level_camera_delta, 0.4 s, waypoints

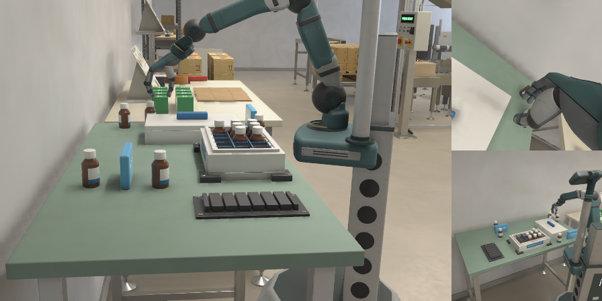R -215 264 1742, 0 100 -1, -100 0 2, 37, tips 15 21 125, 21 72 126, 4 73 125. Base. Camera 393, 0 26 97, 100 -2 0

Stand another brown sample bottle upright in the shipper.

R452510580501513500501t500499500i500500500m500500500 B500500500
